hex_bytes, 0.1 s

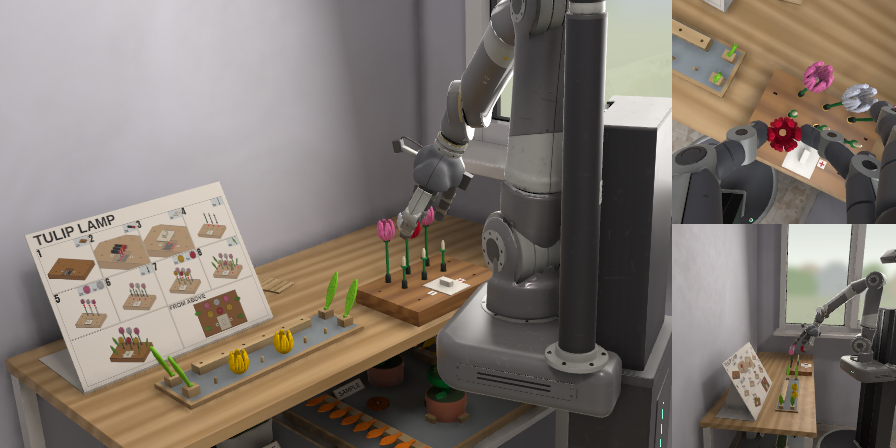R 117 623 1759, -39 89 23, 41 -6 91, 29, tips 0 -27 176, 30 95 176, 0 25 178, -30 95 176. Base. Camera 1608, -2 33 94, 100 6 0

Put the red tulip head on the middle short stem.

7F28A38187967F08CCE7C800800800800800800800800800800800800800800800
